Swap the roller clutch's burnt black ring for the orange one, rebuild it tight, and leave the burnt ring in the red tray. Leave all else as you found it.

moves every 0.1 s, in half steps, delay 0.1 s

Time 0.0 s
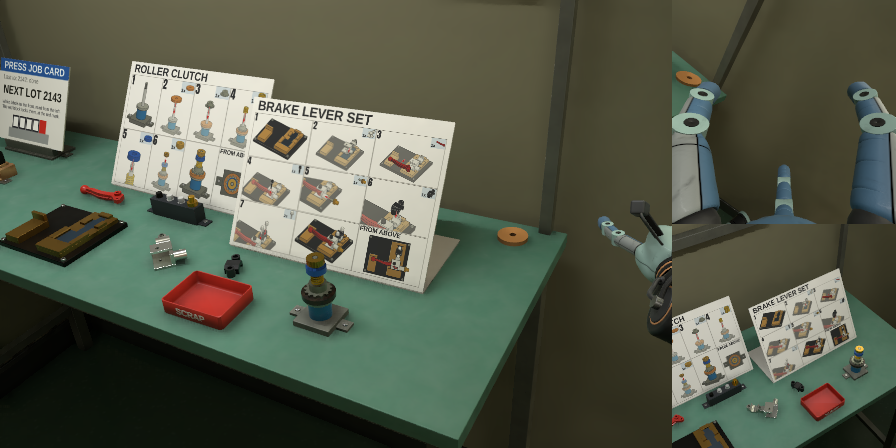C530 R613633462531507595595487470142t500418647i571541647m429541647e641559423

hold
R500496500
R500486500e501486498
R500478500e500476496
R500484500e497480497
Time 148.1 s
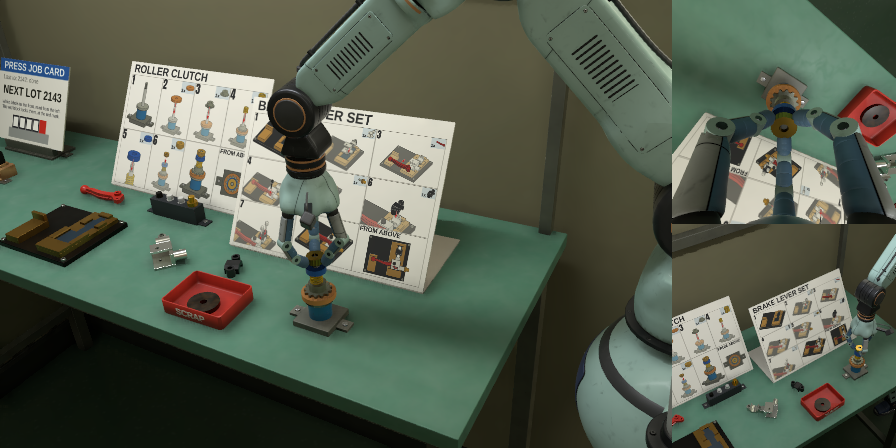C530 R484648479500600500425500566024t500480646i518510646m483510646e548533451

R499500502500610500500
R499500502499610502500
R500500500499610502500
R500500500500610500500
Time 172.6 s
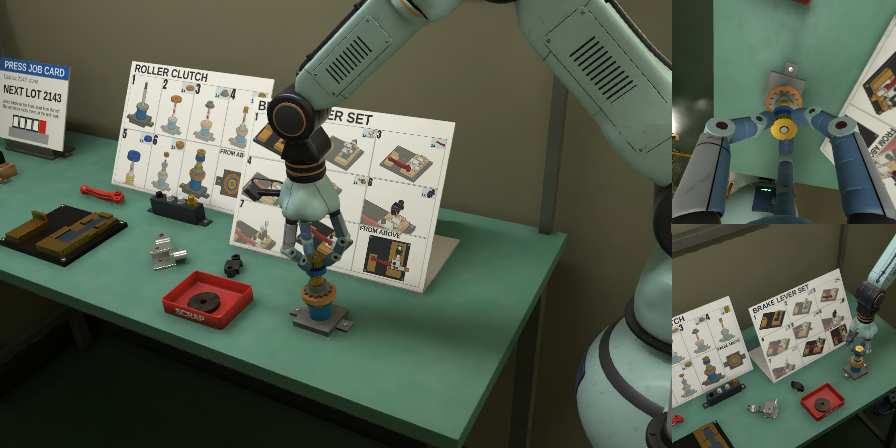C530 R484649479500600500572500570022t500481645i518507645m485512645e548534452

R500498500500506500500
R500498500500506500500
R500498500500508500500i461491474m527471473
R500498500500508500500
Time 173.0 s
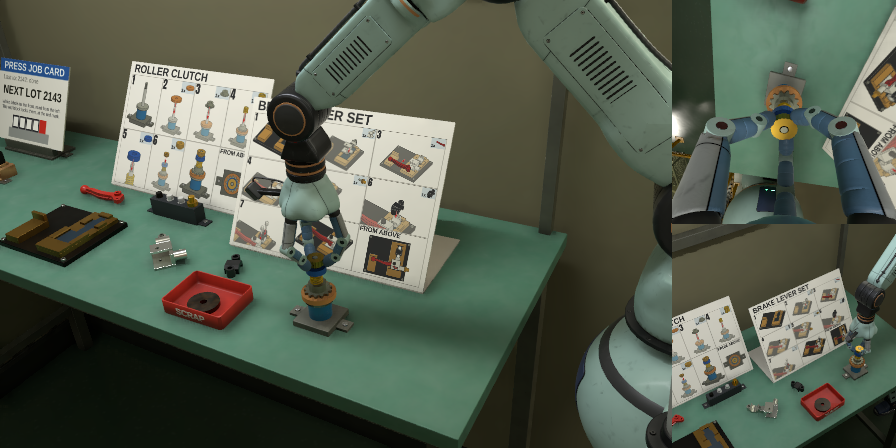C530 R484649479500600500574500567022t500481645i518507645m485512645e548534452

R500498500500506500500
R500498500500506500500t501526484i461492474m527470473
R500498500500508500500
hold
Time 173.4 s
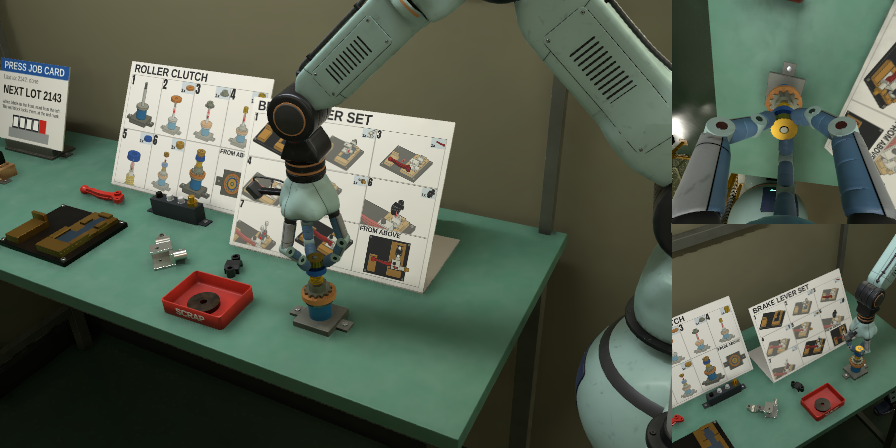C530 R484649479500600500576500565022t500481645i518507645m485512645e548534452

R500498500500506500500
R500498500500508500500t501526484i461493474m527469472
hold
R500498500500506500500
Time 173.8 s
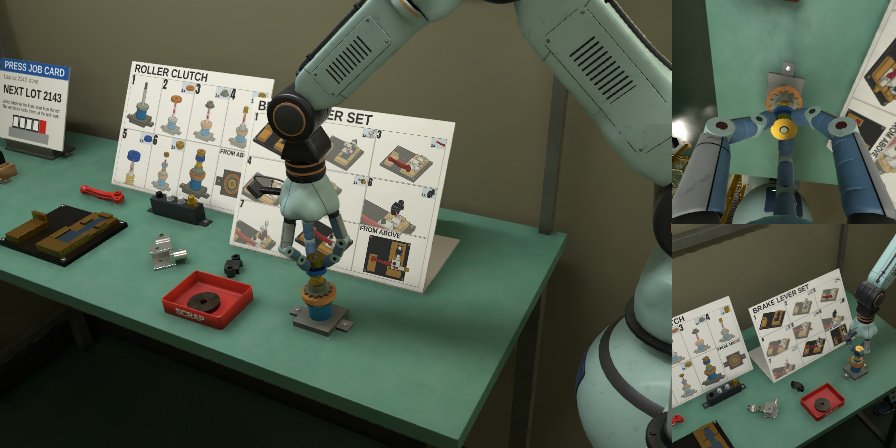C530 R484649479500600500578500562022t500481645i517507645m484512645e547534452

R500498500500508500500
R500500500500500500500
hold
Rt501526485i461493475m526469473
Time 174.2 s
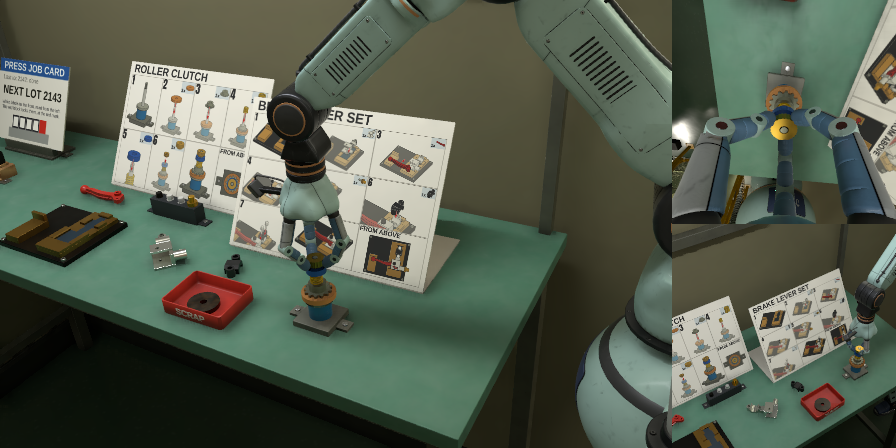C530 R484649479500600500579500562022t500481645i517508645m484511645e547534452

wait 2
Rt501525485i463491475m527471473
Rt500513494i482493491m516486490
Rt500499500i500499500m501500500
Rt500498500i502501500m498501500
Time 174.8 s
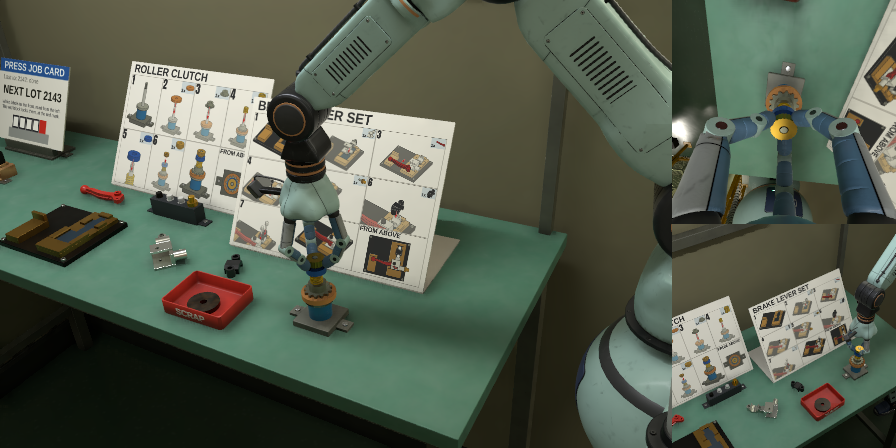C530 R484649479500600500578500562023t500481645i517508646m484511645e547534452

Rt500496500i503503500m496501500
R500500500t500488500i510508500m489504500
Rt500473501i523516500m476512500
Rt500477501i521513500
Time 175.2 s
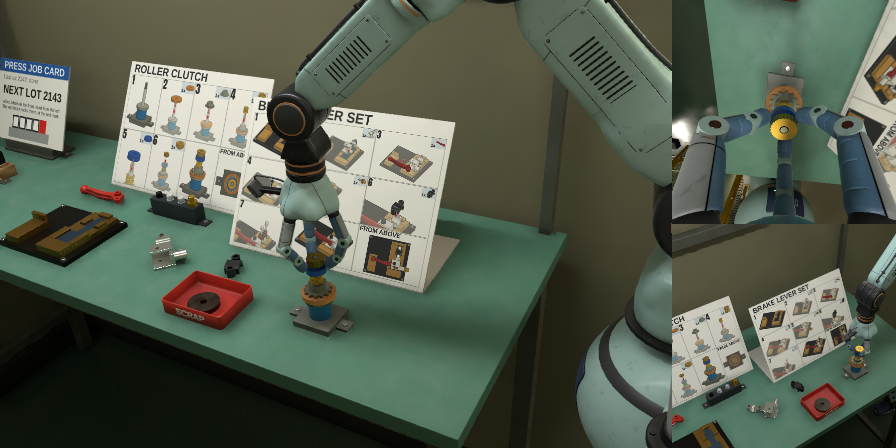C530 R484649479500600500579500561039t500472646i524513646m477514646e548534452

Ri514509500m485508500
Rm494503500
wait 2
R500498500
R500484500
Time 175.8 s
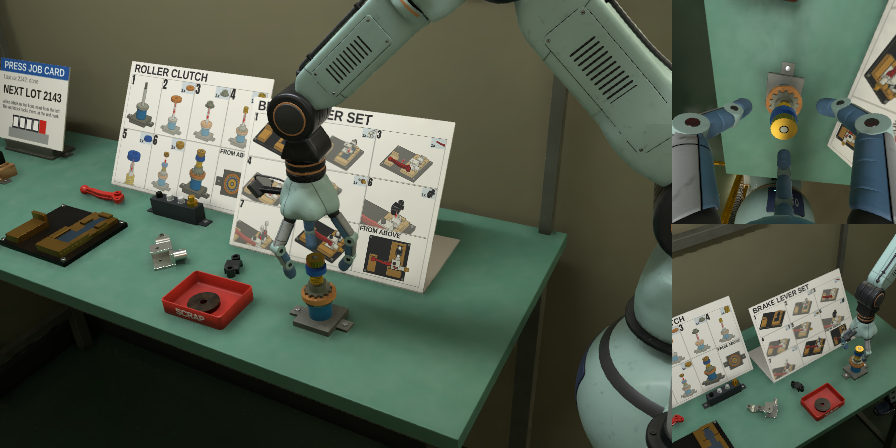C530 R484649479500600500579500561080t500452646i541524646m458524646e548534452

R500464500
R508440497503500508500
R519422491509500519500
R534420485512500530500
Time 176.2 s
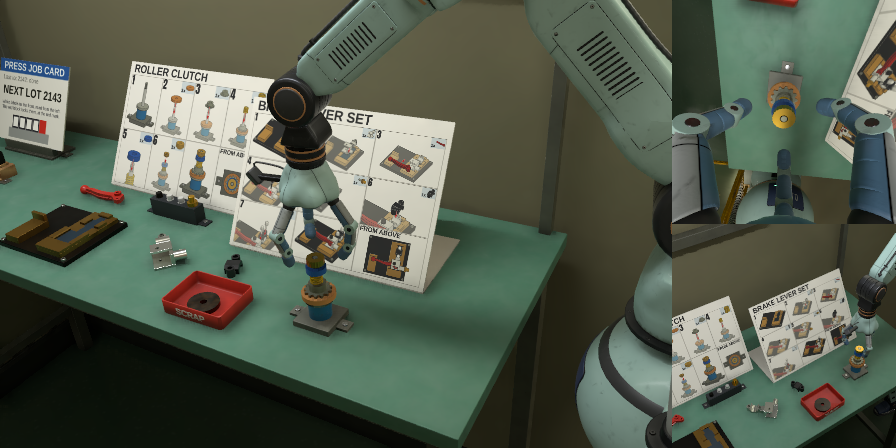C530 R484642479498600501579501561080t500452646i541524646m458524646e552530450

R542432480515500538500
R545444479518500542500
R544446481518500542500
R538454485515500534500
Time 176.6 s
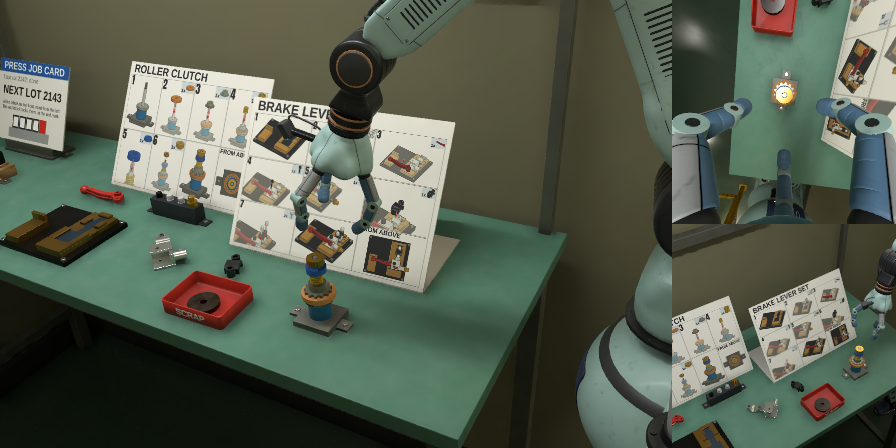C530 R493625475467593515576517562080t500452646i541524646m458524646e582514437

R527468488511500525500
R512484492507500514500
R503494497
hold
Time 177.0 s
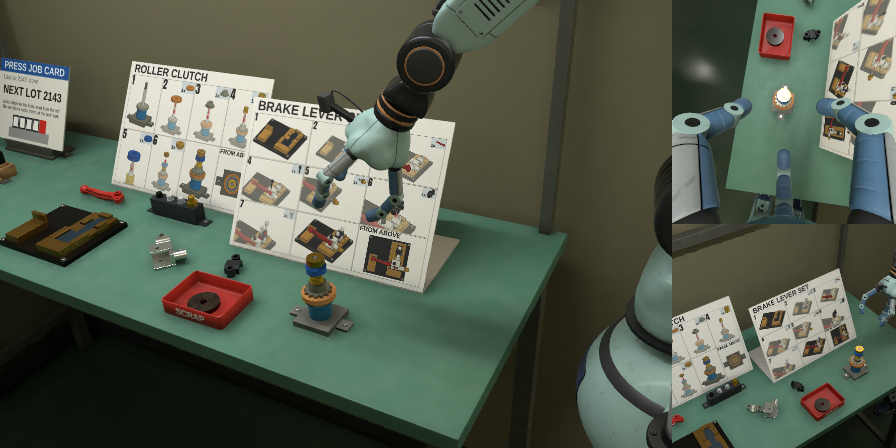C530 R498618472452585521573525564080t500452646i541524646m458524646e591511433

hold
hold
hold
hold
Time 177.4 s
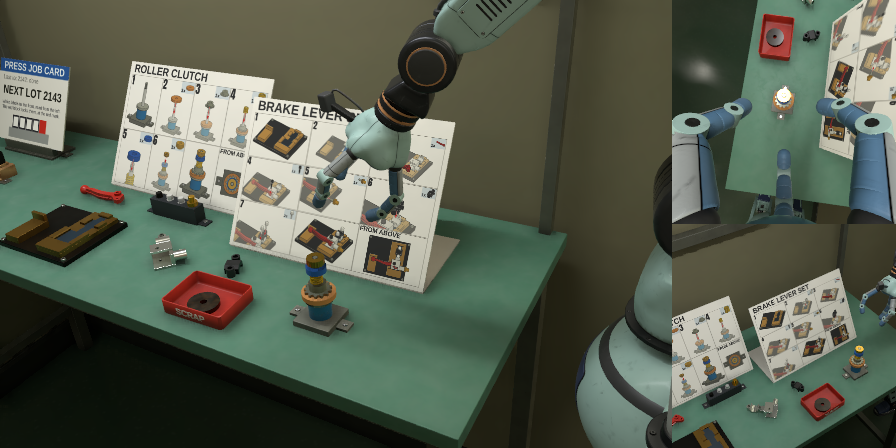C530 R498618472453585521573524564080t500452646i541524646m458524646e591511433

hold
hold
hold
hold
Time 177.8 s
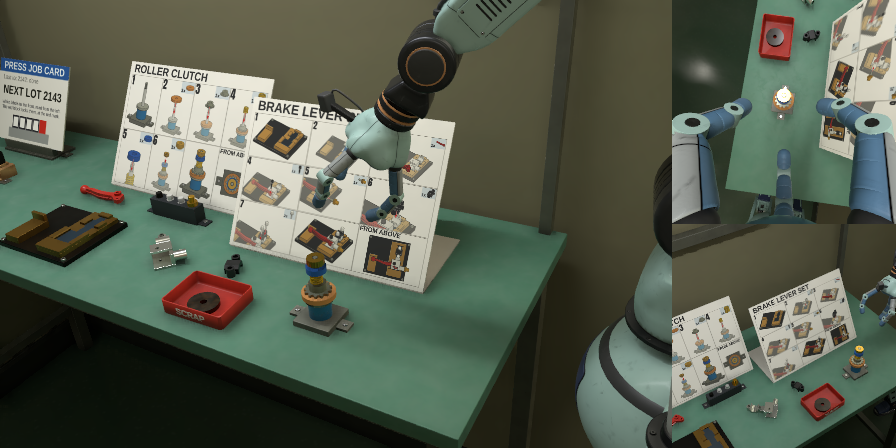C530 R498618472453586521573524564080t500452646i541524646m458524646e591511433

hold
hold
hold
hold
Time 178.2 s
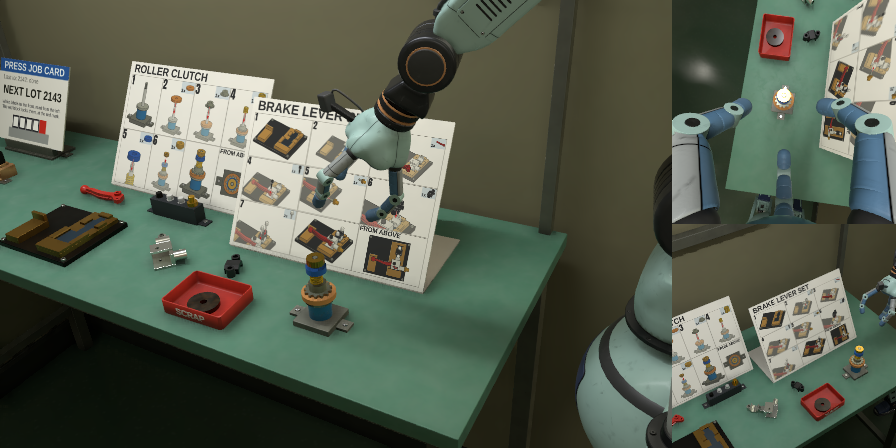C530 R498618472453586521573524564080t500452646i541524646m458524646e591511433

done
